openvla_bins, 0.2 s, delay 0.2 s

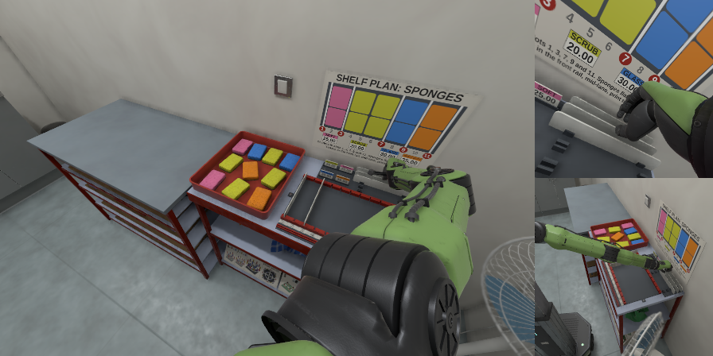R 507 -13 893, 19 42 89, 49 -82 29, 13, tips 15 33 124, 24 61 126, 7 61 125, -10 40 66. Base. Head -49 46. Camera 716, 0 -70 -72

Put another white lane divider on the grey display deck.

129 132 130 128 127 127 34 128 128 128 128 128 128 128 128 128 128 128 128 128 128 128 128 128
